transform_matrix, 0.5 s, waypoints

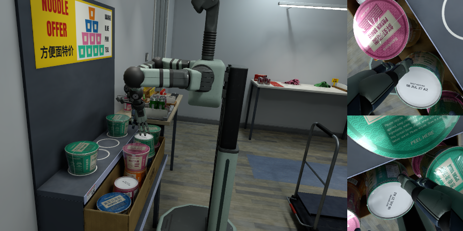R 407 -5 314, -44 78 -44, -17 -56 -81, 36, tips 58 74 73, 28 118 83, 4 127 88, -19 120 84. L 389 27 318, 12 -81 -57, 38 -50 78, 34, tips 58 -74 73, 28 -118 83, 5 -124 91, -19 -120 84. Base. Camera 57 1338 773, 11 -95 -29, -99 -13 7
right matrix: 0.881 -0.172 -0.441 0.407 0.283 -0.556 0.781 -0.005 -0.380 -0.813 -0.441 0.314; gripper: 0.036; thumb: 0.058 0.074 0.073; index: 0.028 0.118 0.083; middle: 0.004 0.127 0.088; ring: -0.019 0.120 0.084
left matrix: 0.918 0.378 0.119 0.389 0.309 -0.496 -0.811 0.027 -0.248 0.782 -0.572 0.318; gripper: 0.034; thumb: 0.058 -0.074 0.073; index: 0.028 -0.118 0.083; middle: 0.005 -0.124 0.091; ring: -0.019 -0.120 0.084
base: 0.000 0.000 0.000

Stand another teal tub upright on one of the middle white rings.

right matrix: 0.881 -0.172 -0.441 0.405 0.283 -0.557 0.781 -0.001 -0.380 -0.813 -0.441 0.247; thumb: 0.057 0.074 0.073; index: 0.029 0.119 0.083; middle: 0.004 0.127 0.089
left matrix: 0.918 0.378 0.119 0.387 0.309 -0.495 -0.812 0.028 -0.248 0.782 -0.572 0.252; middle: 0.004 -0.126 0.088; ring: -0.019 -0.119 0.084
